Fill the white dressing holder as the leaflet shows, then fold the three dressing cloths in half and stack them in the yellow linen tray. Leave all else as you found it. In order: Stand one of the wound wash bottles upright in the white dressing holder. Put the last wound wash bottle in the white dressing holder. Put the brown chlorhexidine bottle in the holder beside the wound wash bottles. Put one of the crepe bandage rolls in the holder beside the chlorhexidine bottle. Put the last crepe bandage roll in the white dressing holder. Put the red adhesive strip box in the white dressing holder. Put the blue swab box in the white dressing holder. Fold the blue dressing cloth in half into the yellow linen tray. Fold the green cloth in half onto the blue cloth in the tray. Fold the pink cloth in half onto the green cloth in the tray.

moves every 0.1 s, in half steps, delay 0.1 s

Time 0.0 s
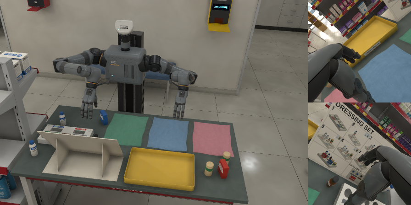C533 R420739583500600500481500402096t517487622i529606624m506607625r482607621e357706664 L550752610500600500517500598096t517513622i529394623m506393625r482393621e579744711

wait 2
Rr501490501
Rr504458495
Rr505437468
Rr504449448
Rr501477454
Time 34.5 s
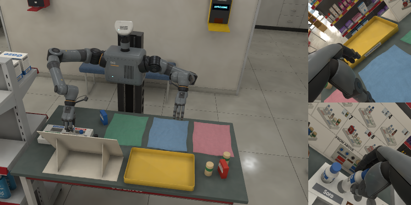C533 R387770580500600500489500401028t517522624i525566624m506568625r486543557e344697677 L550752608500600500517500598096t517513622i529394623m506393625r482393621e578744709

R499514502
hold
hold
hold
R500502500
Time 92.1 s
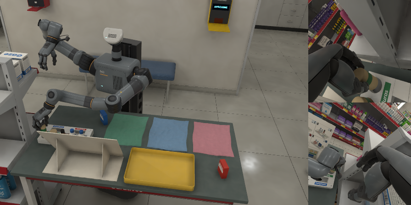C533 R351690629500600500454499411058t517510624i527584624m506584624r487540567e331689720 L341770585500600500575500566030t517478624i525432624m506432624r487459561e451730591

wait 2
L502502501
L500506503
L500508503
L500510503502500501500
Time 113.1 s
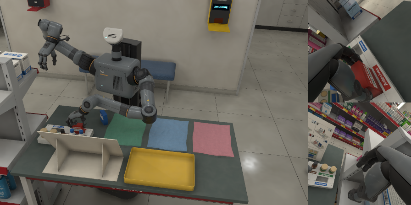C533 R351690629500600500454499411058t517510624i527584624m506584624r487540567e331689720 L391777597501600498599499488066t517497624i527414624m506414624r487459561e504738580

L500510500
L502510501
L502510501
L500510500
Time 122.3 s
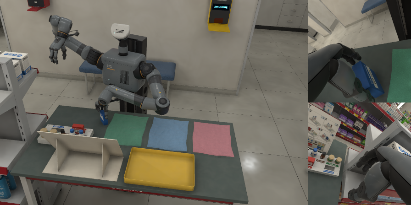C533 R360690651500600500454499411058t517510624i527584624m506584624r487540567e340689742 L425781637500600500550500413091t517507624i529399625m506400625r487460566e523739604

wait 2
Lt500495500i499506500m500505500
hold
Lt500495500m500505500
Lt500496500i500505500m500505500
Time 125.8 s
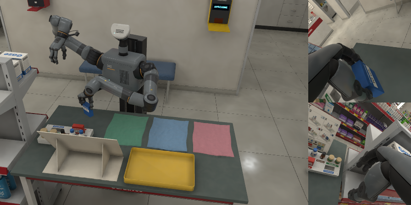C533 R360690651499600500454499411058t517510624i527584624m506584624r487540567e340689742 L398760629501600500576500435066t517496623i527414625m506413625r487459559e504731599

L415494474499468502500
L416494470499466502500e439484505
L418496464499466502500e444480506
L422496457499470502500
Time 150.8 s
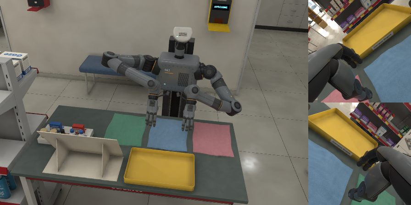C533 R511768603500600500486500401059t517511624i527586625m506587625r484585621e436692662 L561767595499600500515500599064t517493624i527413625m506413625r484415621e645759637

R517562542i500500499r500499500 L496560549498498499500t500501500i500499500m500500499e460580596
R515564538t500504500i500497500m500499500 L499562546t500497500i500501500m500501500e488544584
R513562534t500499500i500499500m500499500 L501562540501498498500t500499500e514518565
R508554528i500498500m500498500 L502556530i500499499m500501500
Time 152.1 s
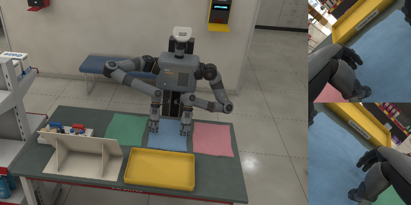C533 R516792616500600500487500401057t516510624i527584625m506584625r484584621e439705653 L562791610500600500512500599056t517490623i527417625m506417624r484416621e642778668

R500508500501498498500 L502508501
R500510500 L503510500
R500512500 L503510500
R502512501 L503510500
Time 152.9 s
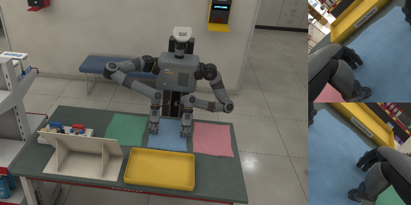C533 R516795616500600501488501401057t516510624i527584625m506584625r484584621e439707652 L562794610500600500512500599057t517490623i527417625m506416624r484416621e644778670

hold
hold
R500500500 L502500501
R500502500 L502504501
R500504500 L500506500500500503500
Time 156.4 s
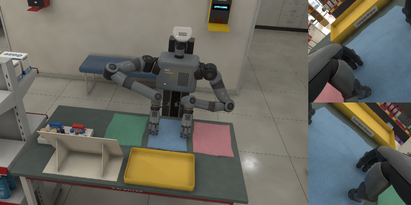C533 R516797616500600500488500401053t517512623i527580625m506583625r484580621e440708652 L563796610499600498512502599054t517489624i527420625m506417625r484420621e645777672

Ri500495500r500495500 Li500505500r500505500
Rt500505500i500495500m500499500r500495500 L500508500501500498500t500501500i500505500m500506500r500505500
R500506500i500495500m500499500r500495500 L500506500i500505500m500506499r500505500
Rt500505500i500495500m500499500r500495500 Li500505500m500501499r500505500
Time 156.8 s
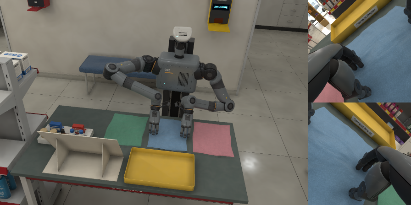C533 R516797616500600500488500401050t517513624i526575625m506584625r485575621e440708652 L563796610499600498512502599050t517490624i526426625m506420625r485426621e645777672

R500506500500500500500i499495500r500495500 L502508501i500505500r500505500
Rt500505500i499494500r500495500 Li500505500r500505500
Rt500501500i499494500m500501500r500495500 L500506500i500505500r500505500
Rt501502500i500497499m500499500r500503500 Li500505500r500505500
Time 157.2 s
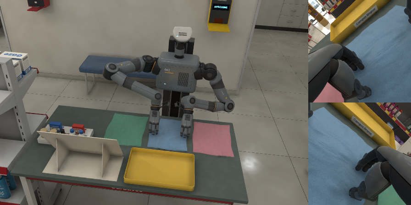C533 R516797616500600500488500401047t516515624i526573625m506583624r485568621e440708652 L563796610499600498512502599047t517490624i525432625m506421624r486432621e645777671

Rt501507499i500495499m500498500 L500508500i500505500r500505500
Rt501512499i499493499m500496500 Li500505500r500505500
Ri499493499r500501500 Li499505500r500505500
Rt501510499i499493499m500496500r500499500 L500506500i499506500r500505500
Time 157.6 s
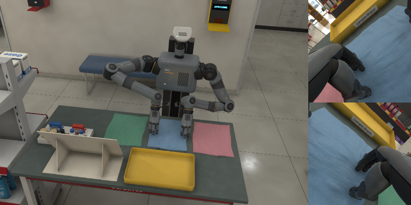C533 R516797616500600500488500401043t516517623i526571625m506582624r485571621e440708652 L563796610499600498512502599045t517490624i525437625m506421624r486438621e645777671

R499504502t501509498i499492498m500496499r500497500 Li499507500r500505500
L500508503t500493499i500504498m500501500r500495500
R500506500t500506499i500497499m500495499r500497500 Lt500488499i499506497m500503500r500495500
Ri500498500m500496500 Lt501485499i499508497m500504500
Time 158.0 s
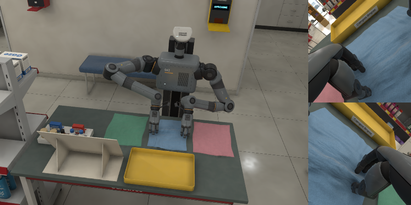C533 R516797616500600500488500401027t518527622i525563623m506579624r485569621e440708652 L562796610499600497512503599043t517490624i525439626m506421624r486442621e645777671

Rr500498500 Lm500504500
Rt500502500i500498500m500497500r500498500 Lt501488499i500504499m500504500r500501500
R500506500t500503500i500498500m500496500r500498500 Lt501489499i500504500m500504500r500503500
Ri500498500m500495500r500498500 Lt501489499m500504500
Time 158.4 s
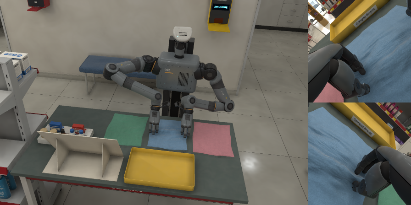C533 R516797616500600499488499401023t517530622i525561623m506578624r486566621e440708652 L563796611499600499512502599031t517483624i524447623m506425624r486438621e645777672

Lt500490499i500503500m500504500r500503500
Rt500504499i500498500m500495500r500498500 Lt500491498i500504499m500505499r500504500
Rm500495500 Li500504499m500506499
Ri500498500m500495500 Lt500494499r500503500
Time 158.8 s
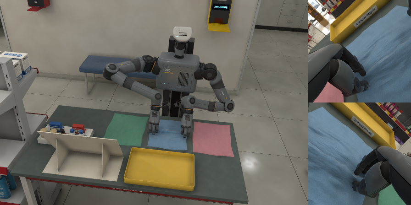C533 R516797616500600499488499401021t517530622i525559623m506577624r486564621e440708652 L562796610499600498512502599019t517474623i524451623m506427624r486442621e645777672

Rt500502500m500495500r500499500 Li500503500m500505500r500502500
Rt500502500r500499500 Lt500498500m500505500r500502500
Rt500502500i500499500m500495500r500498500 Lt500497500i500503500m500506500r500502500
Rt500502500i500498500 Li500503499r500502500
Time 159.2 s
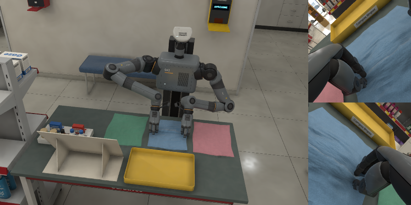C533 R516797616500600499488499401016t517534622i524557623m506575624r486563621e440708652 L562796610499600497512503599011t517469622i523454623m506429624r487445621e645777672

Rt500502500 Lt500497500i500503499m500507499r500502500
Rm500494500r500499500 Li500503499m500507499r500503500
Rt500502499i500498499r500499500 Lt500497499m500507499
Rt500503499r500498500 Lt501496499m500507499r500503500
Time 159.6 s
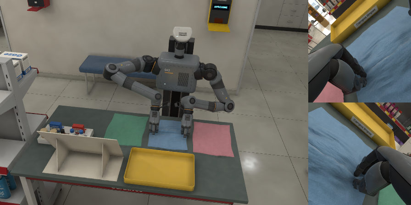C533 R516797616500600499488499401014t517535622i524556623m506575624r486561621e440708652 L562796610499600497512503599008t517467622i523455623m506431624r487448621e645777672

Rm500494499
hold
Lt501496499
Rt501504499i500498500m500493499 Lt501492498i500505498m500506499
Rt502514495i499492497m500490498 Lt502482494i499510495m500509498
Rt503521491i499488495m500488497 Lt503475489i499515492m500511496r500501500
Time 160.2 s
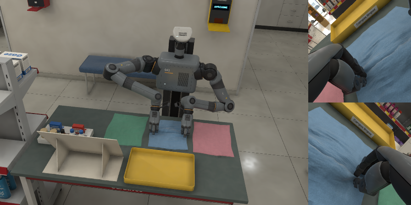C533 R516797616500600499488499401009t518538621i524554623m506573624r486559621e440708652 L562796610499600497512503599005t517466622i523455623m506434624r487451621e645777672

R501504506t503521491i499487495m500489498r500499500 Lt504475490m500510497
Rt503520491i499485494r500498500 Lt505477490r500501500
Rt503519491i499483493m500496499r500497500 Lm500504499
Rt504519491i498482493m500496499r500496500 L500506500t505477490m500505499
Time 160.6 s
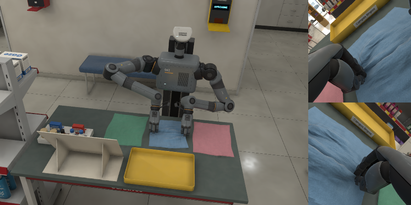C533 R516797616500600499488499401000t517543620i524555624m506561622r486559621e440708652 L562796610500600498512502599000t515461621i523454623m506443622r487452621e645777672

Rt504519491i498481493m500496499
Ri498481492m500496499r500497500
R500504503t504520490i498480491m500496499r500498500
Rt504521490m500495499r500498500
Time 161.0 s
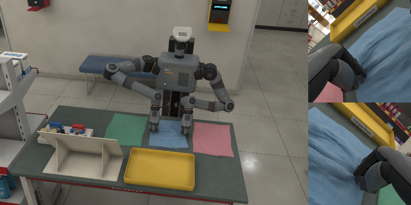C533 R516797616500600499488499401000t516544620i524554625m506559622r487554621e440708652 L562796610499600498512502599000t514460621i523454623m506444622r487452621e645777672

hold
Ri498480491r500499500 L502504501
Rt504522489i498479491m500495498r500499500
Rr500499500 L502506501m500505498
Rm500494498r500499500
Rt505523489i498479491r500499500
Rr500499500
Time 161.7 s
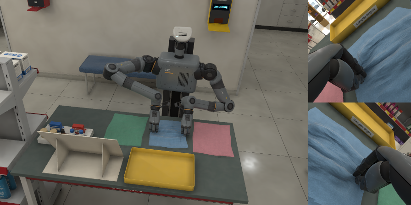C533 R516797616500600499488499401000t516544620i524553625m506559623r487552621e440708652 L562796610499600498512502599000t514460621i523454623m506444622r487452621e645777672

Rr500499500
Rt505524488i498478490m500494497r500498500
hold
R500504500t505525488 L500504500
R498500499m500494498 L501500498
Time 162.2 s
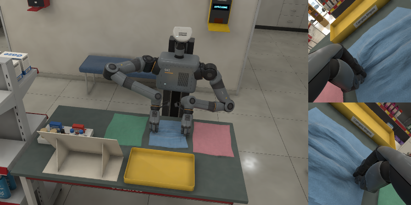C533 R516797616500600500488500401000t516543621i524552625m506558623r487550621e440708652 L562796610499600498512502599000t514460621i523454623m506444622r487452621e645777672

R498494499 L500496497
R498486496 L499488494
R498480493t505525487m500493497 L501478493t506478490
R498474490r500499500 L500472490
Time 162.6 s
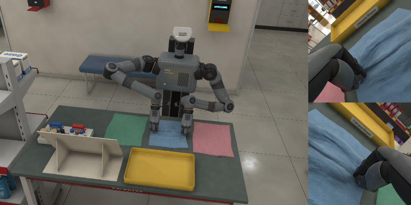C533 R516795616500600500488500401000t516544621i524553626m506558624r487550621e439707652 L562795609499600498512502599000t514459621i523454623m506445622r487452621e644778671

R498470490 L499468489501500498500
R499468489 L499468489
R499468489 L500466487
R499468489 L500466487503500500500
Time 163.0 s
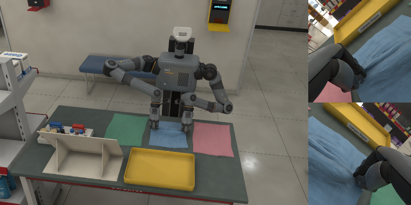C533 R516788613500600500488500401000t516544621i524553626m506558623r487549621e439703654 L562788607500600499512501599000t514459621i523454623m506445622r487452621e641778667

R499468486 L499468486
R497470485 L498470483
R495472483 L498470483
R497470482 L500470482
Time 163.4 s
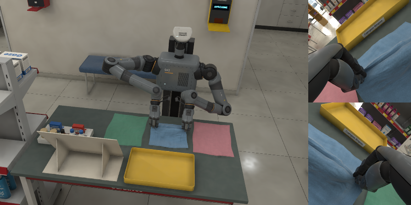C533 R515782610500600500488500401000t516544621i524553626m506558623r487549621e438699656 L562781604500600501512499599000t514459621i523454623m506445622r487452621e637779661

R497472482 L500470482
R497472482 L498472480
R498472480 L496472479
R498472480 L499472479
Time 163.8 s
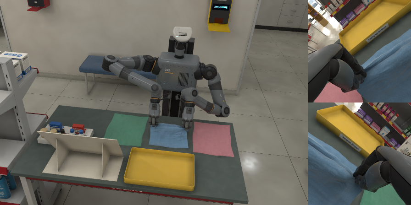C533 R515775606500600500488500401000t516544621i524553626m506558623r487549621e438696658 L561774600500600501512499599000t514459621i523454623m506445622r487452621e633779655

R498472480 L499472479
R496472479 L498472480
R496472479 L498472480
R496472479 L496472479498500499500
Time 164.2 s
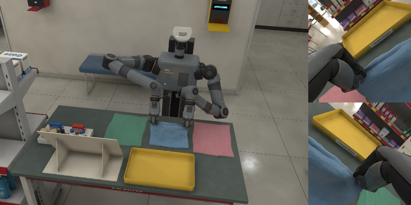C533 R514769602500600500488500401000t516544621i524553626m506558623r487549621e438694658 L561768596500600501512499599000t514459621i523454623m506445622r487452621e629777649

R497472482 L498472477
R495472481 L499472479e493484468
R497474482 L500472482e505476465
R498476483 L498476483e512472466
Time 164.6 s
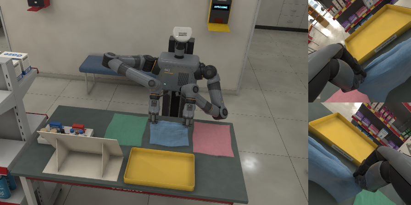C533 R513763597500600500488500401000t516544621i524553626m506558623r487549621e438692659 L560762591500600501513499599000t514459621i523454623m506445622r487452621e626775643

R499480486 L500480484e516472471
R498486490 L500486490e511480480
R498490493 L499490494e506488487
L500496497
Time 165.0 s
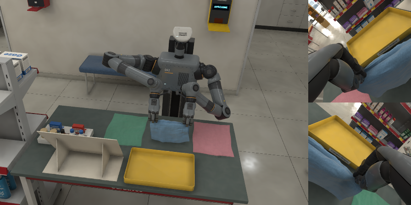C533 R513759594500600500488500401000t516544621i524553626m506558623r487549621e438691659 L560758588500600500513500599000t514459621i523454623m506445622r487452621e628769636

hold
R500500500
hold
hold
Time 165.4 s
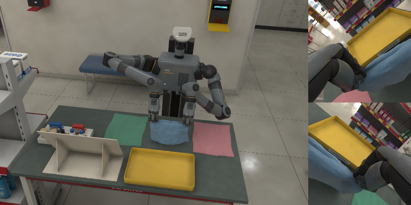C533 R513759594500600500488500401000t516544621i524553626m506558623r487549621e438691659 L560758588500600500513500599000t514459621i523454623m506445622r487452621e629769636

hold
hold
hold
hold
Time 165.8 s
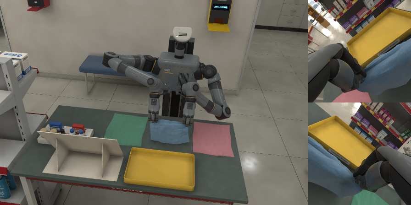C533 R513759594500600500488500401000t516544621i524553626m506558623r487549621e438691659 L560758588500600500513500599000t514459621i523454623m506445622r487452621e629769636

hold
hold
hold
hold
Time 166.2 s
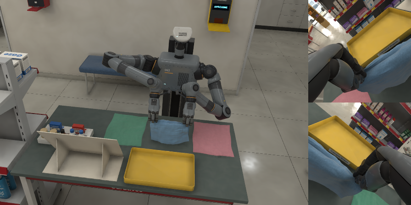C533 R513759594500600500488500401000t516544621i524553626m506558623r487549621e438691659 L560758588500600500513500599000t514459621i523454623m506445622r487452621e629769636

hold
hold
hold
hold
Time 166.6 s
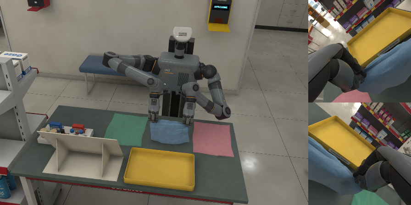C533 R513759594500600500488500401000t516544621i524553626m506558623r487549621e438691659 L560758588500600500513500599000t514459621i523454623m506445622r487452621e629769636

hold
hold
hold
hold
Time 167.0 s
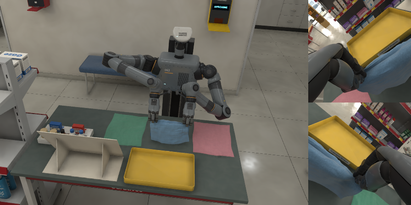C533 R513759594500600500488500401000t516544621i524553626m506558623r487549621e438691659 L560758588500600500513500599000t514459621i523454623m506445622r487452621e629769636

hold
hold
hold
hold
